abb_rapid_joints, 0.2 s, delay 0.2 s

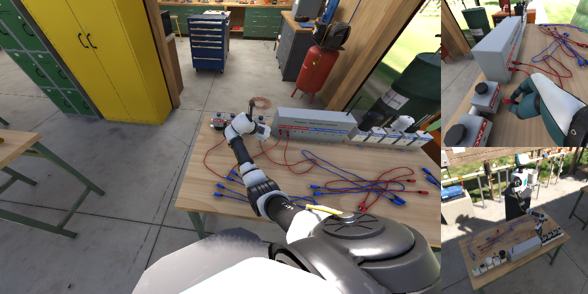R joints 31 10 69 -38 -89 133, 551 -459 68, 54 -30 -78, -58 -81 -9, 2, tips 15 35 125, 16 58 126, 7 45 64, -10 43 57, -22 42 51. Torso joints 395. Base. Head -22 48. Camera 71 -34 635, 61 -25 -75, -37 -93 0
MoveAbsJ [30.7,10.0,68.9,-37.8,-88.7,133.2], vmax, fine, tool0;
g_MoveTo 1.8;
Set_thumb [15.0,34.6,124.6];
Set_index [16.4,57.7,126.1];
Set_middle [6.6,45.0,63.7];
Set_ring [-10.2,42.8,56.8];
Set_little [-22.1,41.7,51.3];
Set_torso [394.9];
Set_base [0.0,0.0,0.0];
Set_head [-21.9,48.0];

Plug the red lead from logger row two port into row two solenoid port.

MoveAbsJ [31.9,10.2,67.0,-37.8,-88.0,133.4], vmax, fine, tool0;
g_MoveTo 0.0;
Set_thumb [15.4,43.6,122.2];
Set_index [17.7,47.8,122.9];
Set_middle [6.5,45.0,63.8];
Set_ring [-10.7,43.3,56.3];
Set_little [-21.8,41.7,51.3];
